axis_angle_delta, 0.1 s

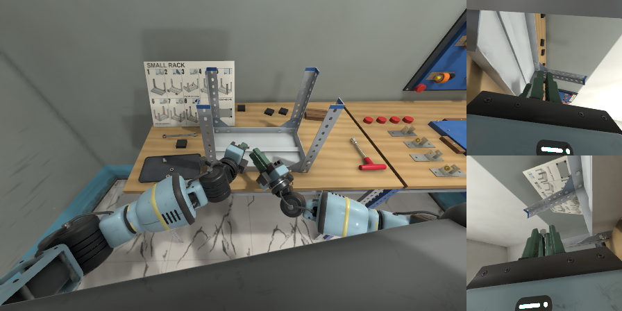R 531 -160 117, 89 39 25, 12 32 -94, 21. L 549 -120 139, 80 -54 -26, 13 -26 96, 6. Base. Head -10 49. Camera 140 -14 577, 65 -11 -75, -17 -99 0

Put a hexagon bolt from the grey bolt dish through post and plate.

right position: 1.2 0.7 0.9; rotation: 0.17 -0.11 0.98 0.2
left position: 0.0 0.0 0.0; gripper: 0.0
base: 0.0 0.0 0.0
head: -0.2 0.0
